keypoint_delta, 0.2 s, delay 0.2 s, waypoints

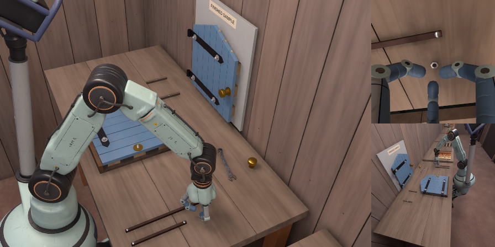R 67 1038 761, 0 100 -1, 97 0 -23, 22, tips 0 -21 132, 16 10 131, -15 9 131. Base. Camera 1070, 1 65 76, 100 -2 0

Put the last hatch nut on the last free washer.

R500520500496500501504500499t500502501i500500502m498502502 B500500500
